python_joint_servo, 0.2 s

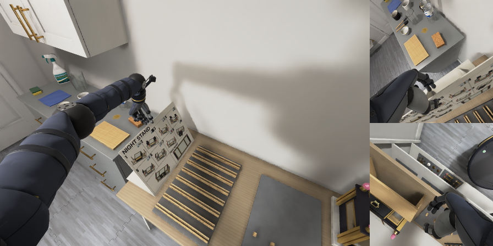R joints -48 51 -59 102 -74 -85 -43, 56 -383 139, 90 -44 4, -2 -13 -99, 30, tips 15 24 125, 24 69 125, 6 69 126, -10 40 66, -21 39 60. L joints 76 28 -83 34 76 -78 81, 680 337 273, -14 -48 -87, -24 -83 50, 26, tips 15 -26 125, 24 -67 126, 6 -67 125, -10 -40 66, -21 -39 60. Torso joints 924. Base. Head 13 44. Camera 130 20 840, 70 17 -69, 23 -97 0
right.servo_j([-0.835, 0.889, -1.024, 1.783, -1.298, -1.490, -0.758])
right.gripper.move(0.030)
right.move_thumb(0.015, 0.024, 0.125)
right.move_index(0.024, 0.069, 0.125)
right.move_middle(0.006, 0.069, 0.126)
right.move_ring(-0.010, 0.040, 0.066)
right.move_little(-0.021, 0.039, 0.060)
left.servo_j([1.323, 0.484, -1.455, 0.595, 1.324, -1.370, 1.416])
left.gripper.move(0.026)
left.move_thumb(0.015, -0.026, 0.125)
left.move_index(0.024, -0.067, 0.126)
left.move_middle(0.006, -0.067, 0.125)
left.move_ring(-0.010, -0.040, 0.066)
left.move_little(-0.021, -0.039, 0.060)
torso.move(0.924)
base.move(0.000, 0.000, 0.000)
head.move(0.235, 0.762)

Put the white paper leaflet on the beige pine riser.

right.gripper.move(0.031)
right.move_thumb(0.015, 0.023, 0.124)
right.move_middle(0.005, 0.069, 0.125)
left.servo_j([1.290, 0.474, -1.453, 0.612, 1.312, -1.344, 1.448])
head.move(0.233, 0.762)
